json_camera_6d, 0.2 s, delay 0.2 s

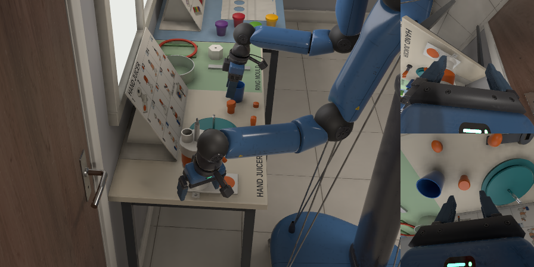R 107 -156 1954, -17 77 62, -7 62 -78, 56. L -5 148 1479, -15 54 83, -90 27 -34, 92. Base. Camera 1984, 1 -78 -63
{"right": {"position": [0.107, -0.156, 1.954], "rotation": [0.982, 0.179, 0.055, -0.069, 0.618, -0.783], "gripper": 0.056}, "left": {"position": [-0.005, 0.148, 1.479], "rotation": [0.410, 0.796, -0.446, -0.899, 0.271, -0.343], "gripper": 0.092}, "base": [0.000, 0.000, 0.000]}

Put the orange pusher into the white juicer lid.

{"right": {"position": [0.110, -0.143, 1.972], "rotation": [0.981, 0.186, 0.061, -0.069, 0.621, -0.781], "gripper": 0.056}, "left": {"position": [-0.005, 0.148, 1.479], "rotation": [0.410, 0.795, -0.447, -0.899, 0.271, -0.343], "gripper": 0.092}, "base": [0.000, 0.000, 0.000]}
